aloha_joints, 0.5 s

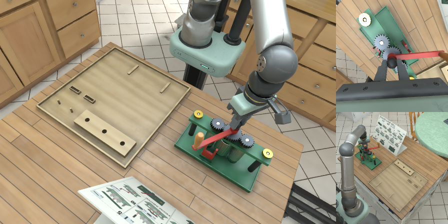R joints -39 31 -1 83 0 66 -22, 489 357 199, 1 0 -100, 87 -50 1, 23. Torso joints 536. Base. Camera 924 331 718, -54 -25 -81, -54 84 10
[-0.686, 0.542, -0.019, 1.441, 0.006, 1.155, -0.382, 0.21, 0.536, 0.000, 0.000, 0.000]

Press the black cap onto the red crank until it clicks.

[-0.685, 0.555, -0.018, 1.453, 0.006, 1.134, -0.381, 0.00, 0.536, 0.000, 0.000, 0.000]
